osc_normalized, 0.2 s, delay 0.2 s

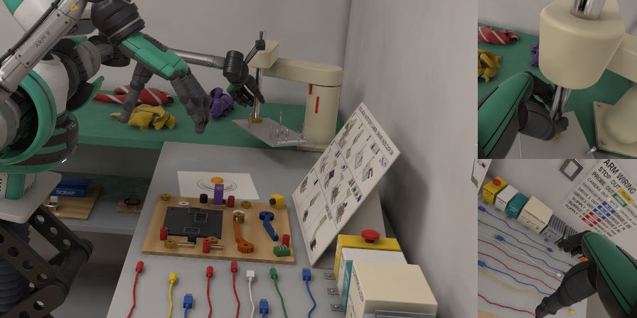R 396 -472 389, 0 0 -100, 100 0 0, 96, tips 15 -12 123, 21 106 124, 4 106 125, -13 107 122, -28 104 102. L 512 698 157, 60 36 -71, 51 -86 -1, 16, tips 15 -32 124, 21 -59 126, 4 -66 126, -13 -59 122, -28 -61 110. Base. Camera 566 -1638 713, -4 95 -31, 99 7 8

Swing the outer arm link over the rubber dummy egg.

[0.000, 0.000, 0.000, 0.000, 0.000, 0.000, -1.00, 0.000, 0.000, 0.000, 0.000, 0.000, 0.000, 0.000, 0.000, 0.000, 0.000, 0.000, 0.000, 0.000, 0.000, 0.000, 0.000, 0.000, 0.000, 0.000, 0.000, 0.000, 1.00, 0.007, -0.073, -0.035, -0.005, 0.056, -0.022, 0.000, 0.031, -0.012, -0.001, 0.022, 0.000, 0.000, -0.020, 0.000, 0.000, 0.000, 0.000]
